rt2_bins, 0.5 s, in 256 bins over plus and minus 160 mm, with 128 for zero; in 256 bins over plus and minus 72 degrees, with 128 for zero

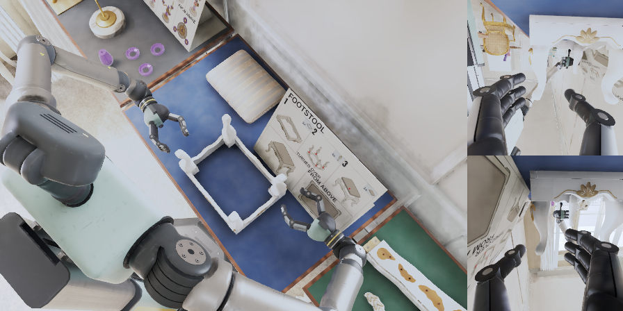R 441 -267 125, 9 99 -4, -99 9 -7, 64, tips 0 -42 145, 23 41 146, 0 40 147, -23 40 147. L 345 173 127, -19 -98 -7, 98 -19 3, 64, tips 0 42 145, 23 -40 147, 0 -40 147, -23 -41 146. Base. Camera 124 -416 1379, 23 30 -93, 67 -74 -7

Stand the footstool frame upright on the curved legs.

0 131 138 119 130 133 123 125 128 128 128 128 128 128 128 128 128 128 128 128 118 120 120 124 132 130 124 128 128 128 128 128 128 128 128 128 128 128 128 128 128 128
